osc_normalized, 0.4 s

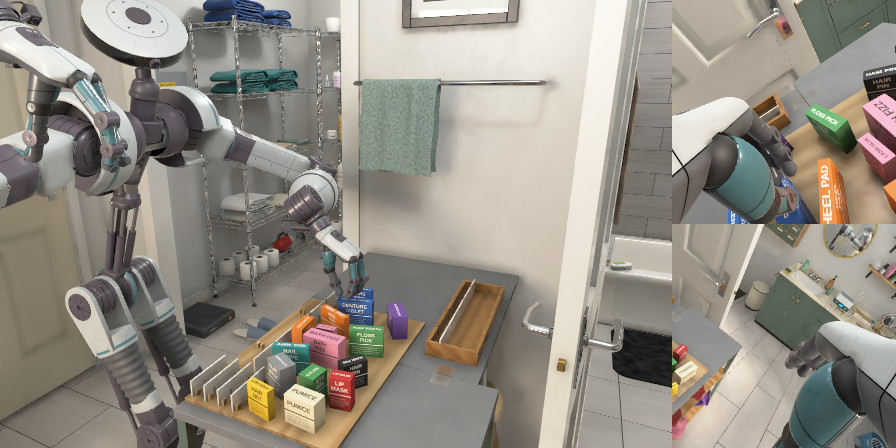R 405 -563 1390, 0 0 -100, 100 0 0, 119, tips 21 -14 152, 30 130 154, 6 130 155. L 588 54 940, 7 -3 -100, -99 16 -7, 12, tips 21 -42 153, 33 -74 154, 9 -74 154. Base. Camera 952 -1081 1490, -31 90 -29, 95 32 -1

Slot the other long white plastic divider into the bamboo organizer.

[0.000, 0.000, 0.000, 0.000, 0.000, 0.000, -1.00, 0.000, 0.000, 0.000, 0.000, 0.000, 0.000, 0.000, 0.000, 0.000, -0.474, -0.252, -0.053, 0.003, 0.010, 0.004, 0.81, 0.000, 0.000, 0.000, 0.000, 0.000, 0.000, 0.000, 0.000, 0.000, 0.000, 0.000, 0.000]
